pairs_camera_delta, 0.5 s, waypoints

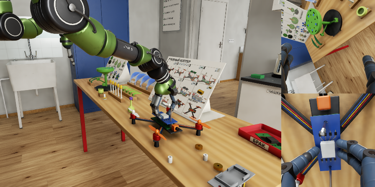R 99 83 786, 1 96 29, -90 13 -41, 31, tips 0 -25 145, 12 23 146, -12 24 146. L -389 -247 1173, 22 48 85, -21 87 -44, 126, tips 0 75 145, 12 -74 147, -12 -74 147. Base. Camera 1148, -1 -96 -27

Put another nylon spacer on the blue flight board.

R: position x=-1 y=-76 z=-27 rotation rx=+0.0 ry=+0.5 rz=+0.1 grip=+1 thumb thumb_x=+0 thumb_y=-1 thumb_z=+0 index index_x=+0 index_y=+1 index_z=+0 middle middle_x=+0 middle_y=+0 middle_z=+0 | L: position x=+0 y=+0 z=+0 rotation rx=+0.0 ry=+0.0 rz=+0.1 | base forward=+0 left=+0 turn_left=+0.0
